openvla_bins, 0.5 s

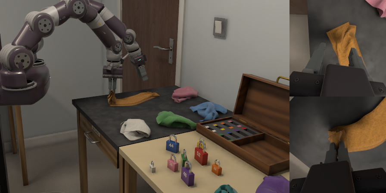R -160 -25 1618, -7 95 31, 99 4 10, 8. L -9 -103 1727, 31 86 40, 33 30 -90, 54. Base. Camera 1363, 2 -95 -31

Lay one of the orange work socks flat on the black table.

150 143 135 126 123 141 20 128 128 128 128 128 128 146 128 128 128
